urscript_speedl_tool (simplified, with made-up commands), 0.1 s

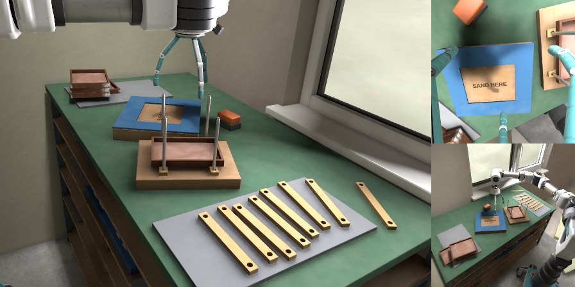R -57 334 1062, 0 100 0, -55 0 -84, 175, tips 0 -95 200, 82 47 199, -82 47 199. Base. Camera 1290, 4 44 90, 100 -8 0

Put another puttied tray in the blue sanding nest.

speedl(in_tool([-0.010, -0.014, 0.072, -0.01, -0.04, -0.21]), a=5)
rq_move(0)
set_thumb([0.000, 0.000, 0.000])
set_index([0.000, 0.000, 0.000])
set_middle([0.000, 0.000, 0.000])
set_base([0.000, 0.000, 0.00])
